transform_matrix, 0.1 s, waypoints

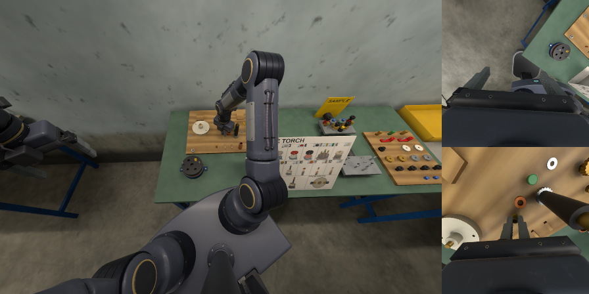R 469 -327 46, 0 0 -100, -92 -39 0, 11. L 384 225 409, 0 0 -100, 0 -100 0, 110. Base. Head -32 59. Camera 31 -36 766, 44 -27 -86, -52 -85 0
right matrix: 0.394 -0.919 0.000 0.469 -0.919 -0.394 -0.001 -0.327 0.001 0.000 -1.000 0.046; gripper: 0.011
left matrix: 1.000 0.000 -0.002 0.384 0.000 -1.000 0.000 0.225 -0.002 0.000 -1.000 0.409; gripper: 0.110
base: 0.000 0.000 0.000
head: -0.552 1.028

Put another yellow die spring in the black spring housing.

right matrix: 0.403 -0.915 0.000 0.463 -0.915 -0.403 0.000 -0.296 0.000 0.000 -1.000 0.076; gripper: 0.000
left matrix: 1.000 0.000 -0.001 0.384 0.000 -1.000 0.000 0.226 -0.001 0.000 -1.000 0.409
base: 0.000 0.000 0.001
head: -0.539 1.019
